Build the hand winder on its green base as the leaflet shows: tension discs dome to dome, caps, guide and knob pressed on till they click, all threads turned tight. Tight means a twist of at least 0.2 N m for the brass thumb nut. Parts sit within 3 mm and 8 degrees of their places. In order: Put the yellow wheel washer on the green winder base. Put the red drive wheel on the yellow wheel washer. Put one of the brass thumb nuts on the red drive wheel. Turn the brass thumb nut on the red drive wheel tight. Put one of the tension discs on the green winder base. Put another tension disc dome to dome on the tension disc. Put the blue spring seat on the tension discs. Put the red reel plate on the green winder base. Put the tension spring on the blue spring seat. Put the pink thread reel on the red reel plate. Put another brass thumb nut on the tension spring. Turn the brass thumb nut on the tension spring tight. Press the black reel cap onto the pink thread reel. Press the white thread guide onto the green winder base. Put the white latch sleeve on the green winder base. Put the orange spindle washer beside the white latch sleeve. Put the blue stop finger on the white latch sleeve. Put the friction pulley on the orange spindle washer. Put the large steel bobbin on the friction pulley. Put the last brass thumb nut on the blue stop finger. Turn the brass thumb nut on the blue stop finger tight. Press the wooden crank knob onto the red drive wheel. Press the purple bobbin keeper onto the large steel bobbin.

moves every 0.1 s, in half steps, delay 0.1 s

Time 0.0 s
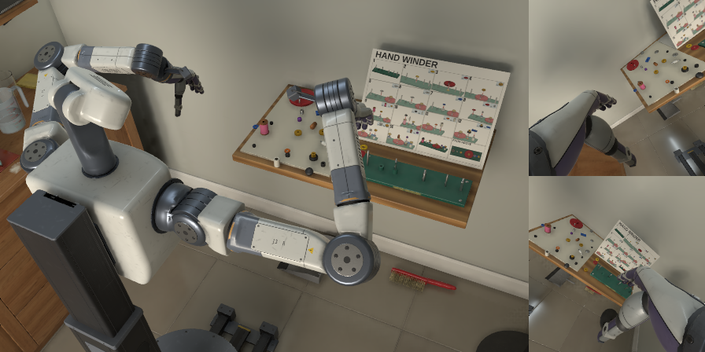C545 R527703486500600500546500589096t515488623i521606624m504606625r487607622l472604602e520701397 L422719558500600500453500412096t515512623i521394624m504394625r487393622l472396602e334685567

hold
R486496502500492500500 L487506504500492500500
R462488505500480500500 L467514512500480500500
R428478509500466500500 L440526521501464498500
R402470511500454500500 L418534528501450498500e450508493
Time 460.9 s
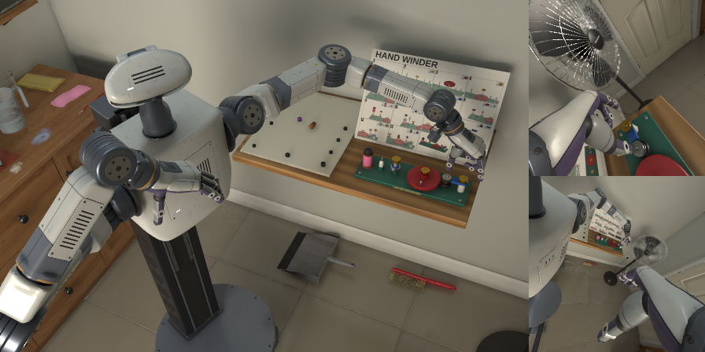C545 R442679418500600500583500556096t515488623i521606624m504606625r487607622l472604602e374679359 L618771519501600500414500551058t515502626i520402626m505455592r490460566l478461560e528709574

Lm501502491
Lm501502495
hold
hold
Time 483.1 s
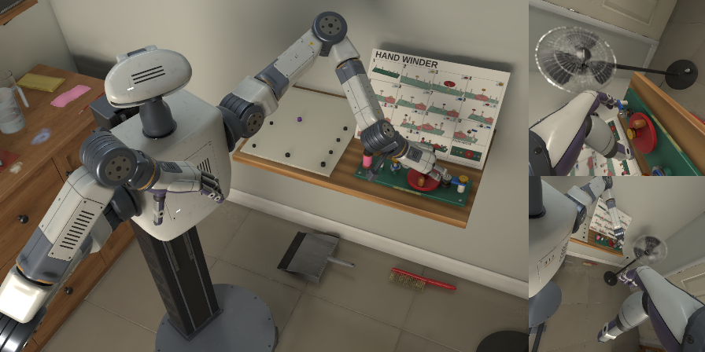C545 R442679418500600500583500556096t515488623i521606624m504606625r487607622l472604602e374679359 L587766519529582549417497555081t515500625i524406626m506402625r490460566l479461560e525683574

L511480501479514532500t500489500i500512500m500512500
L518504505477512529500t500487500i500513500m500512500
L519522507473506527500t500488500i500512500m500512500
L513534513467500521500t500490500i500512500m500512500e499502502
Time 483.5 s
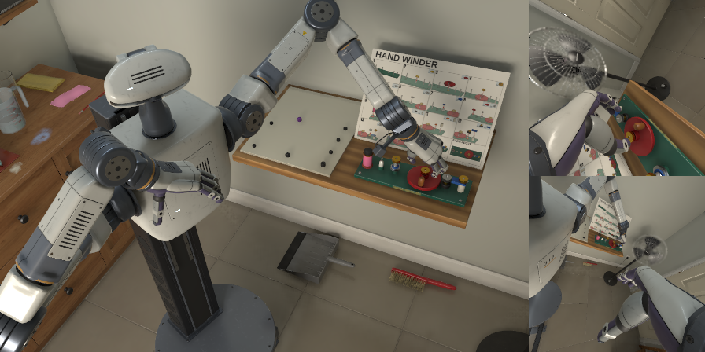C545 R442679418500600500583500556096t515488623i521606624m504606625r487607622l472604602e374679359 L589764519512594532423489563047t515483625i524423625m506419625r490460566l479461560e520671573

L507538517463494515500t500491500i500510500m500512500e495508509
L499536520463492511500t500498500i500505500m500510500
L495528518467492508500t500497500i500503500m500505500
L497518514474494507500t500498499i500502500m500501500
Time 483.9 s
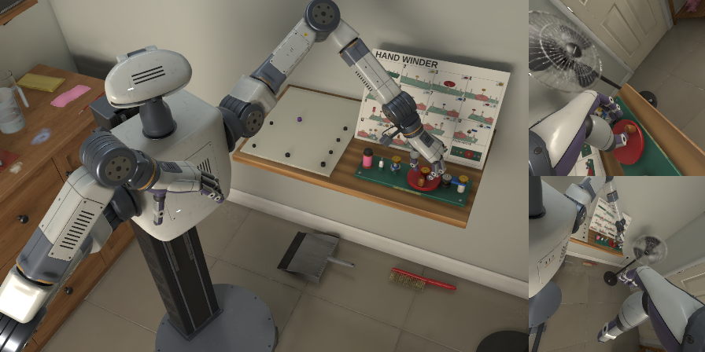C545 R442679418500600500583500556096t515488623i521606624m504606625r487607622l472604602e374679359 L589771521504599511422496562030t515477625i524431625m506431625r490460566l479461560e519672574

L498512508481498506500t500492498i500504499m500501499r500500499l500500499
Lt500498500i500501500m500501500r499500500l500499500
Lt501495499i500502499m500504499r500500499l500500499
L500500500500500500500t500503501i500499501m500499501r500500501l500500501
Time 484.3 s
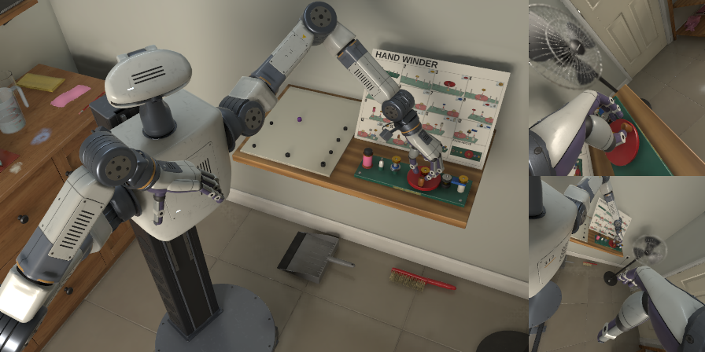C545 R442679418500600500583500556096t515488623i521606624m504606625r487607622l472604602e374679359 L589773522500600500421500561023t515472624i524434625m506433625r490460565l479461559e517677578

Lt500502500i500499500m500500501
hold
Lt500501500i500499500
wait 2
L499512502
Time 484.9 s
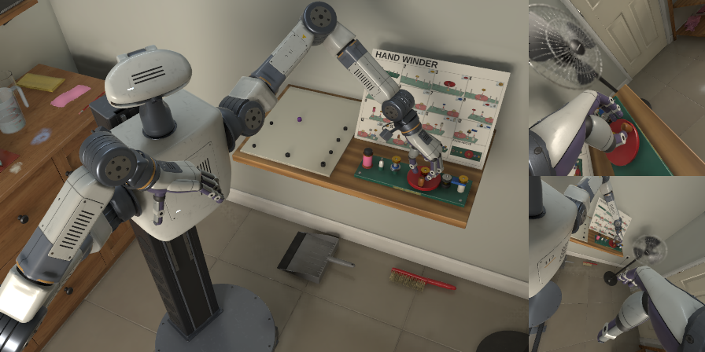C545 R442679418500600500583500556096t515488623i521606624m504606625r487607622l472604602e374679359 L589773522500600500421500561026t515474624i524433625m506433626r490460566l479461560e517677579

L499522502
L499524502
L502518501
L502516501
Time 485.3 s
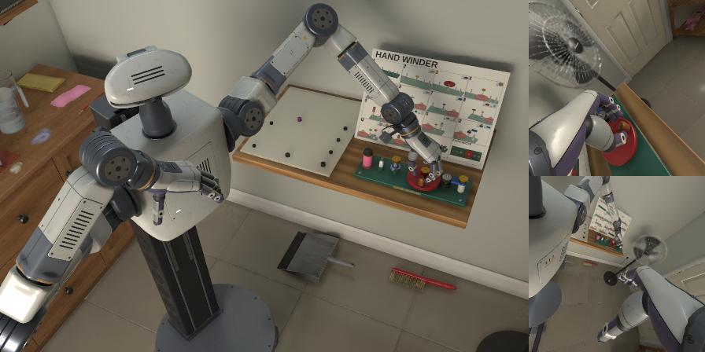C545 R442679418500600500583500556096t515488623i521606624m504606625r487607622l472604602e374679359 L589776523500600500421500561026t515474624i524433625m506433626r490460566l479461560e518678578

L500518500
L498516499
L500510500
hold
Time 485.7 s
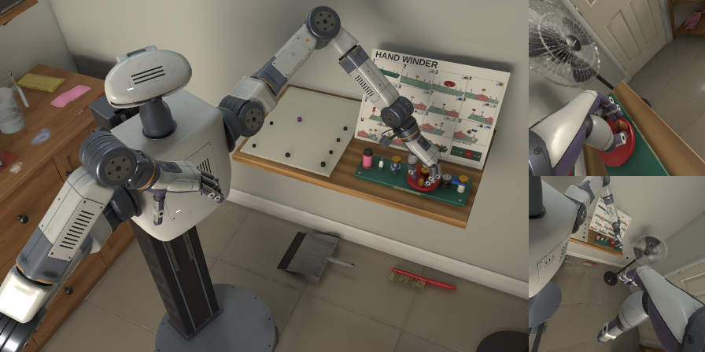C545 R442679418500600500583500556096t515488623i521606624m504606625r487607622l472604602e374679359 L589779523500600500421500561026t515474624i524433625m506433626r490460566l479461560e520680578

L500502500
hold
Lt500496500i500505500m500506499
hold
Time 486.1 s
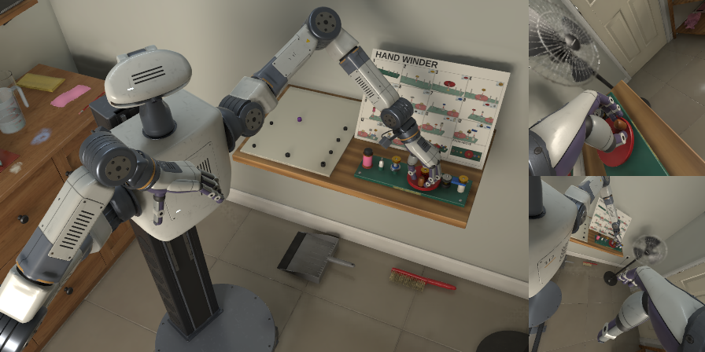C545 R442679418500600500583500556096t515488623i521606624m504606625r487607622l472604602e374679359 L589780523500600500421500561026t515474624i524433625m506433626r490460566l479461560e520680578

Lt500496500i500505500m500506500
Lt500496500i500505500m500505500
Li500505500m500505500
Lt500497500i500506500m500505500
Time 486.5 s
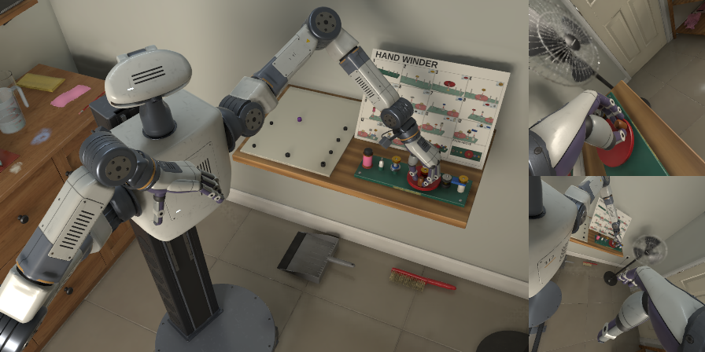C545 R442679418500600500583500556096t515488623i521606624m504606625r487607622l472604602e374679359 L589780523500600500421500561014t515469624i524439626m506440626r490460566l479461560e520680578

Lt500501500i500506500m500500499
Lt500499499i500501499m500501499
Lt500493498i499502498m500503498r500500499l500500499
Lt501488497i499503498m500505498r500500497l501500497
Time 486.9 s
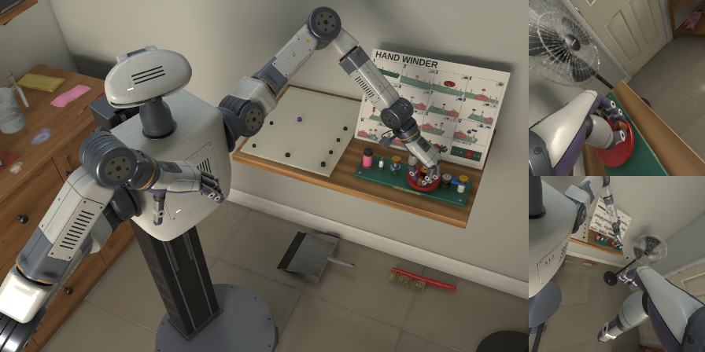C545 R442679418500600500583500556096t515488623i521606624m504606625r487607622l472604602e374679359 L589780523500600500421500561012t515470624i524443625m506442625r490460566l479461560e520680578

Lt501490498
Lr500500497l501499497
Lr500500497l501500497
Lr500500497
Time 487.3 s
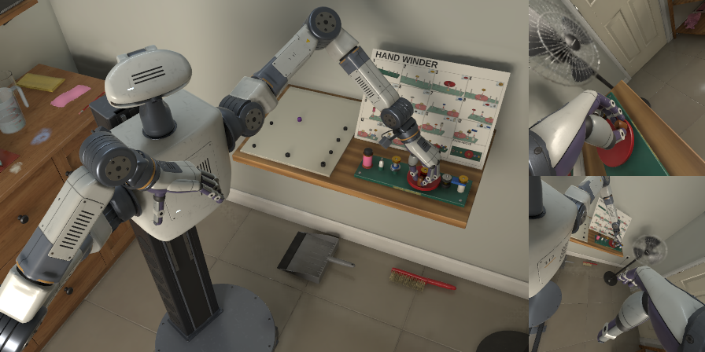C545 R442679418500600500583500556096t515488623i521606624m504606625r487607622l472604602e374679359 L589780523500600500421500561011t515468624i524442625m507442625r490460563l479461557e520680578

Lr500500497l500500498
Lt501488496i498506498m499507497r500500497l500500498
L500504500t502478492i498511496m499511495r500499498l500499498
L500508500t503469487i497515494m499515493r500499498e504500496
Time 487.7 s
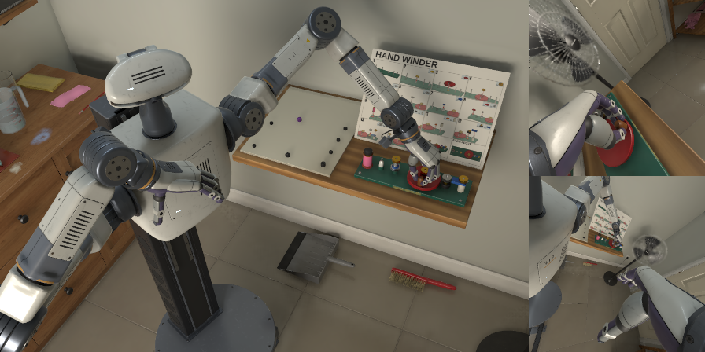C545 R442679418500600500583500556096t515488623i521606624m504606625r487607622l472604602e374679359 L589780523500600500421500561010t515468624i524443625m506442625r490460559l479461554e520680578

L500512500l500499499e507502495
L500514500t503470487m499515493r499499498l500499499e506504496
L500518500t504466484i496517493m498517491l500499499e505508498
L501522503t505463481i496518492m498519490r499499499l500499499e505510498
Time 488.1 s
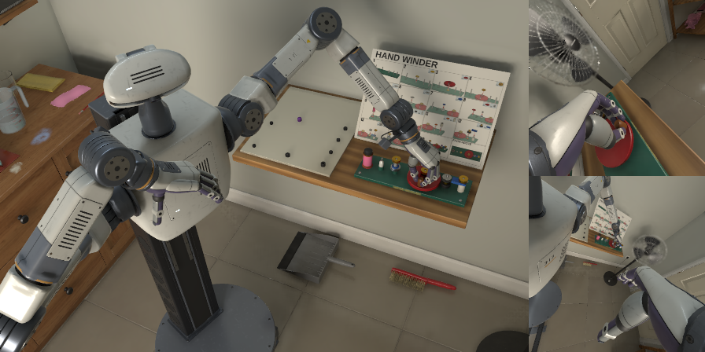C545 R441679418500600500583500556096t515488623i521606624m504606625r487607622l472604602e374679359 L589780522501600500421501561008t516467624i524443625m507443625r490459557l479459552e521680577

Lr500499499l500499499
hold
Lr500499499
hold
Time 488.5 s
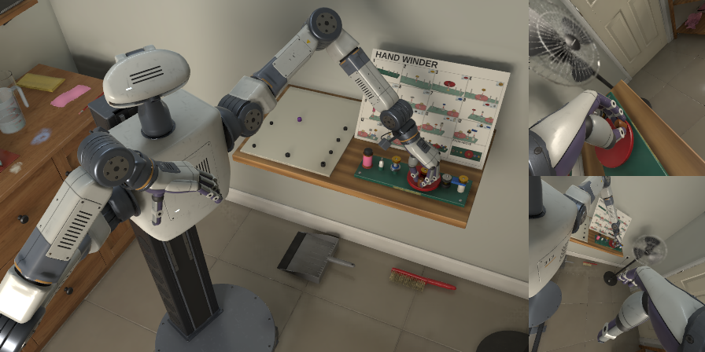C545 R441679418500600500583500556096t515488623i521606624m504606625r487607622l472604602e374679359 L589781522501600500421501561007t516466624i526445625m508443625r490458556l478458551e521681577

hold
L499508502
L499500502
L500494500
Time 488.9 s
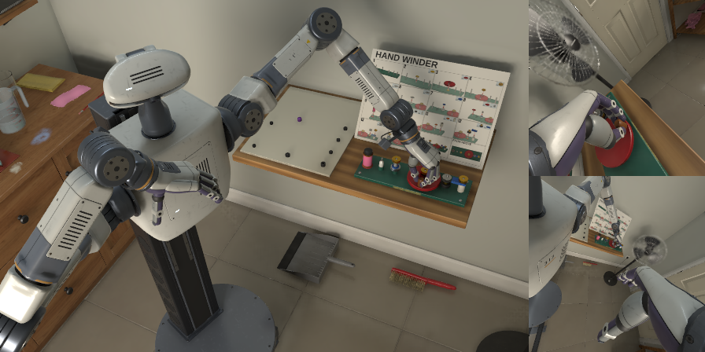C545 R442679418500600500583500556096t515488623i521606624m504606625r487607622l472604602e374679359 L589781523501600500421501561007t516466624i526445625m508442625r490457556l478458551e521681577

L500488500m497521488
hold
hold
hold
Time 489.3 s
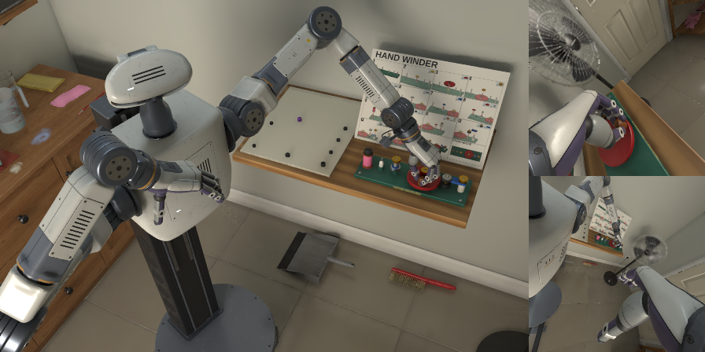C545 R442679418500600500583500556096t515488623i521606624m504606625r487607622l472604602e374679359 L589780523500600500421500561006t515465623i526445625m506443625r490457556l478458551e520680577

L501500498t506467484i494515493m499518490r500499500
L500504500t505475489i495512495m500515492
Lt504481493i496509496m499512494
Lt502484495i498508497m496510495
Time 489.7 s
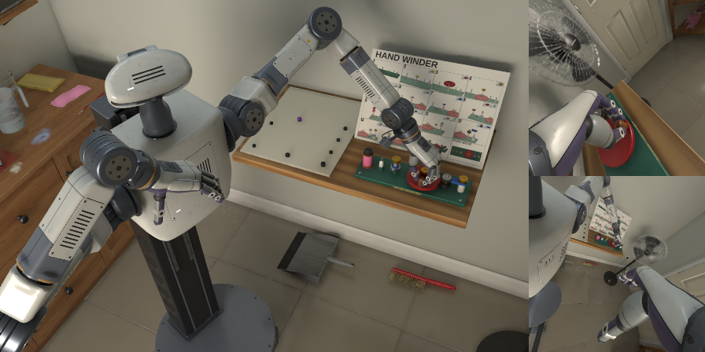C545 R442679418500600500583500556096t515488623i521606624m504606625r487607622l472604602e374679359 L589780523500600500421500561008t516467624i524443625m508443625r490457556l478458551e520680577

L499502502t502487496i498507498m498509496
Lt502489497i498506498m499507497
Lt502490497i498505498
Lt501491497m500506497
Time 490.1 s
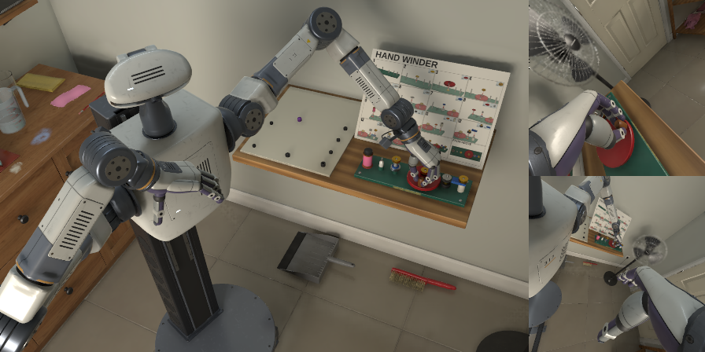C545 R442679418500600500583500556096t515488623i521606624m504606625r487607622l472604602e374679359 L589780522500600500421500561009t516467624i524443626m506443625r490457556l478458551e520680577

Lt501492498i499504499m500505498
hold
Lt501493498
Lt500496499i499502499m500503499
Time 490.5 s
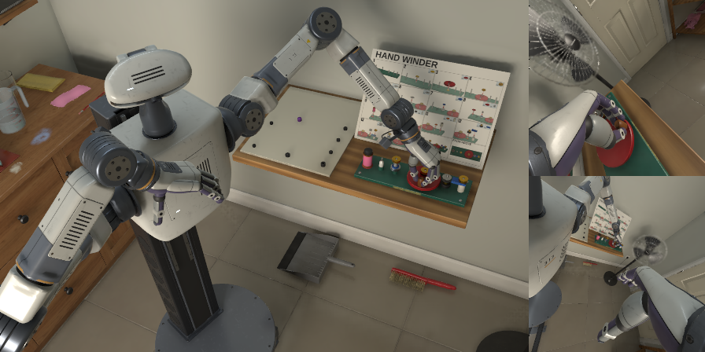C545 R442679418500600500583500556096t515488623i521606624m504606625r487607622l472604602e374679359 L589780523500600500421500561010t516468624i524442626m506443625r490457556l478458551e520680577

Lt500499500i500500499m500501500
Lt500502500i500498500m500498500
Lt500504500i500496500m500496500
Lt500506500i500492500m500491500r500501502l500501501
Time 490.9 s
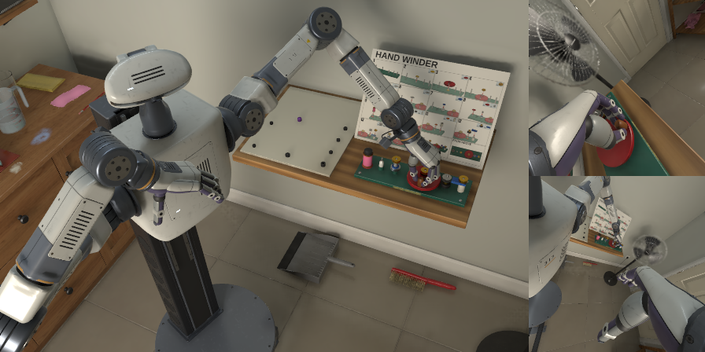C545 R442679418500600500583500556096t515488623i521606624m504606625r487607622l472604602e374679359 L589780523500600500421500561013t516469624i524441626m506442625r490457556l478458551e520680577

Li499492500m500492500r500500504l501502505
Lt499501500i500496500m500495500r500501504l500501503
Lr500503504l501502504
Li500501500r500503504l501502503
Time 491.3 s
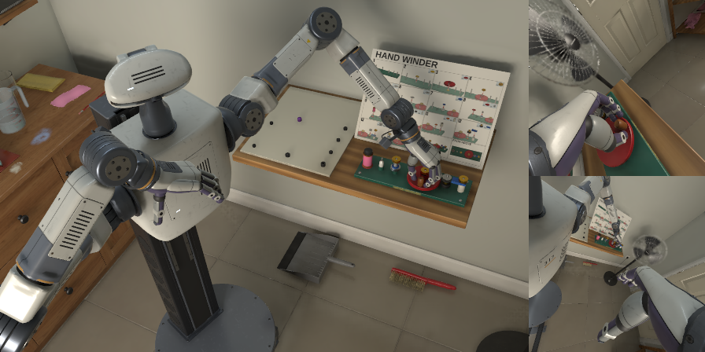C545 R442679418500600500583500556096t515488623i521606624m504606625r487607622l472604602e374679359 L589780523500600500421500561025t515474624i524433626m506433625r490458560l478460555e520680577

Lr500501504
Lr500499503l500500502
Lr500500502
Lr500500502l500500501
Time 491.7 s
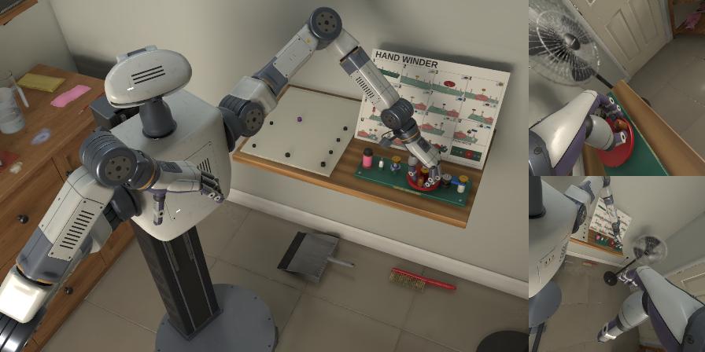C545 R442679418500600500583500556096t515488623i521606624m504606625r487607622l472604602e374679359 L589780523500600500421500561024t515473624i524434626m506433625r490459565l479461558e520680577

Ll500500501
L500494500l500500501
L500484500
L500472500
L500462500499500502500
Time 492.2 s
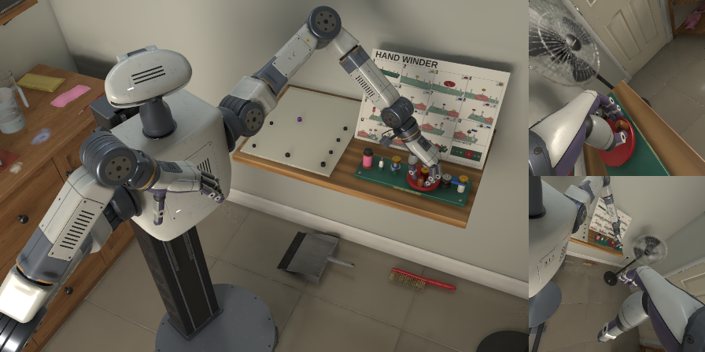C545 R442679418500600500583500556096t515488623i521606624m504606625r487607622l472604602e374679359 L589778523500600500421500561024t515473624i524434626m506433625r490460566l478461559e520680577

L495452509500506504500
L494446521503514508500
L495448540506520514500
L500454554511526523500
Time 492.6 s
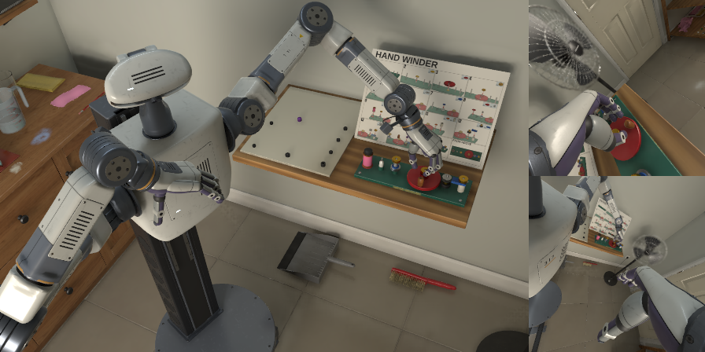C545 R442679418500600500583500556096t515488623i521606624m504606625r487607622l472604602e374679359 L588769525497600501425497566024t515473624i524434626m506433625r490460566l478461559e515678581

L503466560514528530500
L502480557513528531500
L497492559514530530500
L490502560513532527500
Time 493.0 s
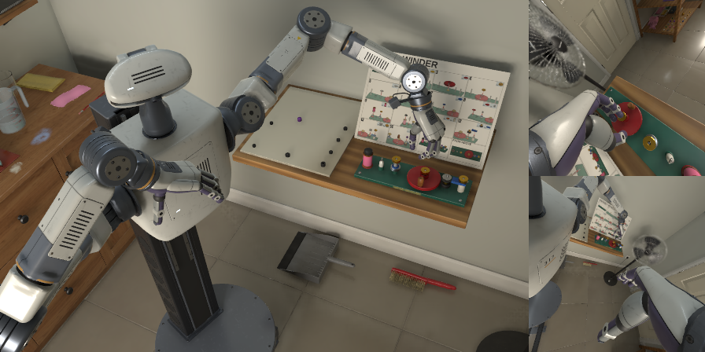C545 R442679418500600500583500556096t515488623i521606624m504606625r487607622l472604602e374679359 L588763537479597512440478577024t515473624i524434626m506433625r490460566l478461559e514684584

L477510563510534525500
L466514563507536521500
L453518566504538518500
L443520568504540515500
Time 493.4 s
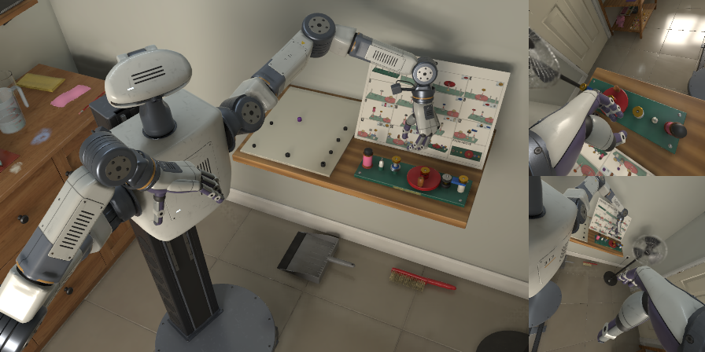C545 R442679418500600500583500556096t515488623i521606624m504606625r487607622l472604602e374679359 L581765552469592525468465588024t515473624i524434626m506433625r490460566l478461559e517688583

L432522569500542513500
L424522567496542512500
L416522569495540511500
L410522571493540510500
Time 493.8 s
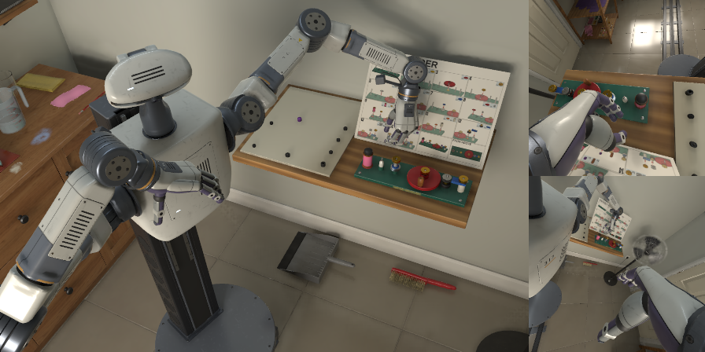C545 R442679418500600500583500556096t515488623i521606624m504606625r487607622l472604602e374679359 L569769564469590532493464593024t515473624i524434626m506433625r490460566l478461559e514685584

L408518572489538508500e461466514
L406518571488534505500
L402516574487532504500
L403514572486530502500
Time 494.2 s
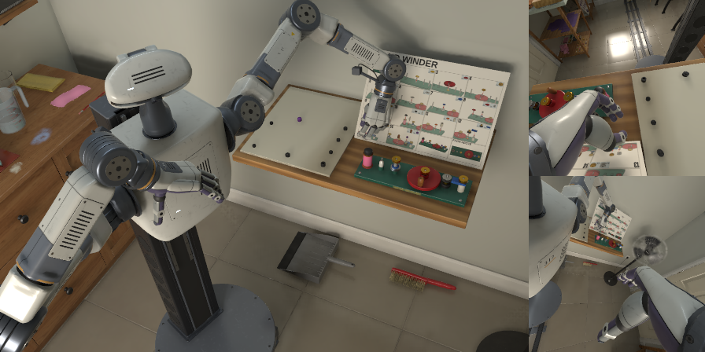C545 R442679418500600500583500556096t515488623i521606624m504606625r487607622l472604602e374679359 L550773578474591533518471594024t515473624i524434626m506433625r490460566l478461559e506678588

L403512572483526498500
L404510575480522495500
L402510578477518493500e429490525
L404510579474514489500e425498525
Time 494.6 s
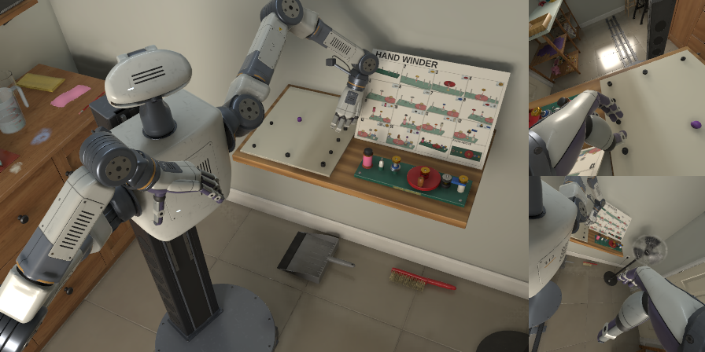C545 R442679418500600500583500556096t515488623i521606624m504606625r487607622l472604602e374679359 L532775593481595526534482592024t515473624i524434626m506433625r490460566l478461559e494675592

L405514582472512484500e419510526
L408516581471510481500e405532533
L415520576476510481500e403548532
L424524567479510485500e423550524
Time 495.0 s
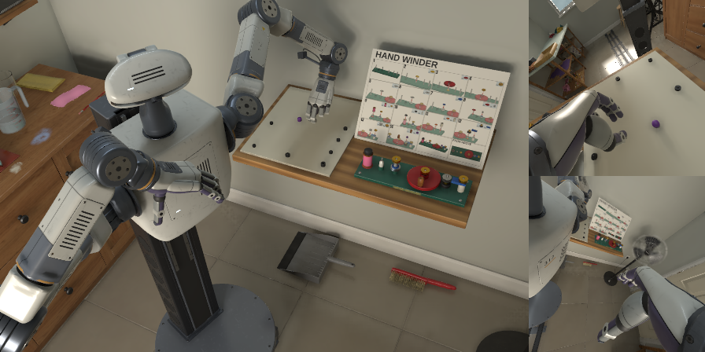C545 R442679418500600500583500556096t515488623i521606624m504606625r487607622l472604602e374679359 L514778608493599508540495592024t515473624i524434626m506433625r490460566l478461559e478677598

L441524551487510491500
L458518535494510495500
L480512517498508499500
L492504507
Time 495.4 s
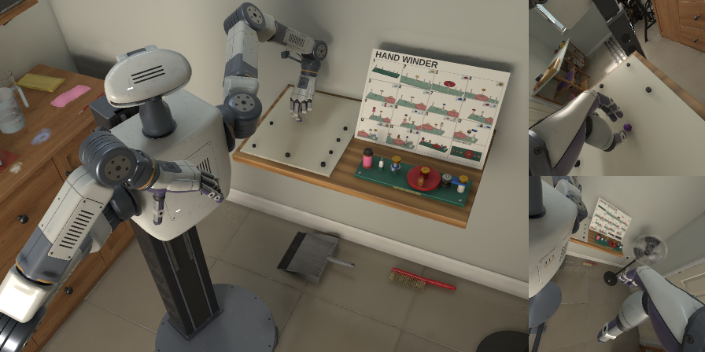C545 R442679418500600500583500556096t515488623i521606624m504606625r487607622l472604602e374679359 L503782617500600500546500589024t515473624i524434626m506433625r490460566l478461559e466685602

hold
hold
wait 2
L503508499
L503518499501500498500
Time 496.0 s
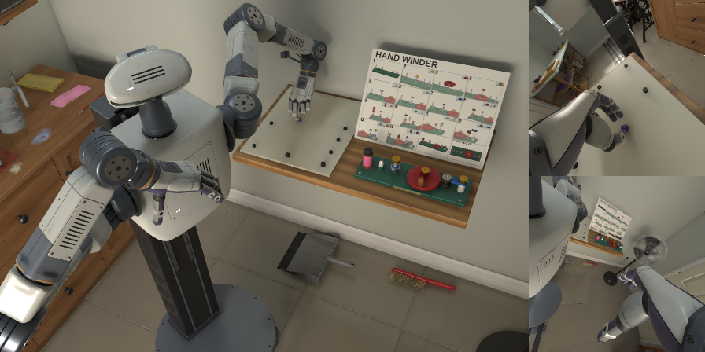C545 R442679418500600500583500556096t515488623i521606624m504606625r487607622l472604602e374679359 L502782617500600500547500588024t515473624i524434626m506433625r490460566l478461559e466685602

L501522498
L500520500
L500516500
L500510500
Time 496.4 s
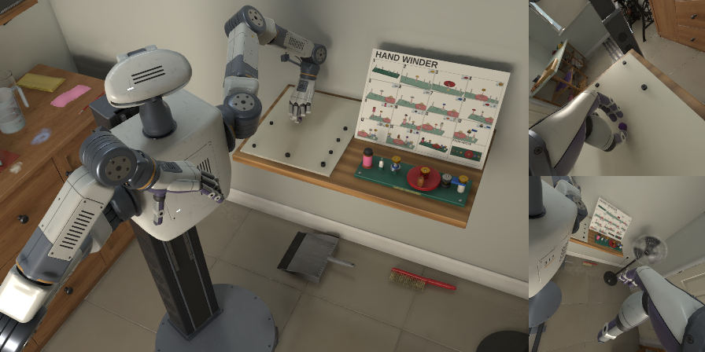C545 R442679418500600500583500556096t515488623i521606624m504606625r487607622l472604602e374679359 L503786617500600500547500588024t515473624i524434626m506433625r490460566l478461559e466688602

L500504500
hold
Lt500495500i500506500m501505500
hold
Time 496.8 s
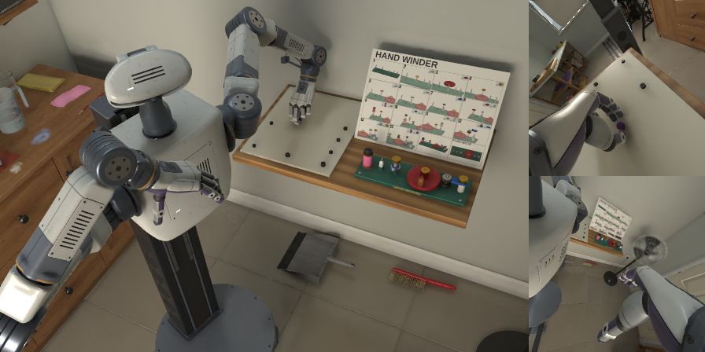C545 R442679418500600500583500556096t515488623i521606624m504606625r487607622l472604602e374679359 L503787617500600500547500588024t515473624i524434626m506433625r490460566l478461559e467688602

Lt500495500i500506500m500505500
Lt500496500i500506500m500505500
Lt500496500i500506500m500505500
Lt500496500i500506500m500505500
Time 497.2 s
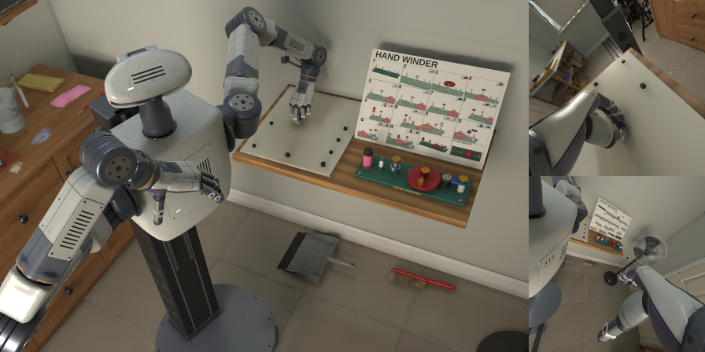C545 R442679418500600500583500556096t515488623i521606624m504606625r487607622l472604602e374679359 L503787617500600500547500588011t515467624i524442626m506440626r490460566l478461559e467688602

Lt500501500i500505500m500501500
Lt500495499i499503499m500502499
Lt501490497i499503498m500504498r500500497l501499498
Lt501488496i499503498
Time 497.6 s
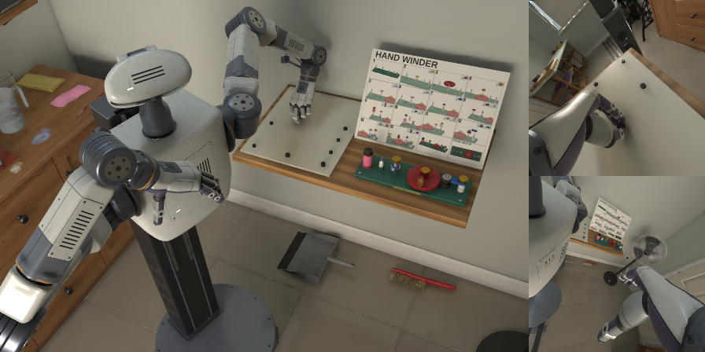C545 R442679418500600500583500556096t515488623i521606624m504606625r487607622l472604602e374679359 L503787617500600500547500588008t515467625i524446626m507442626r490460566l478461559e467688602

Lt501491497r500500497l501499497
Lm499504498r500500497
Lt501493498r500500497l500500498
Lr500500497l500500498
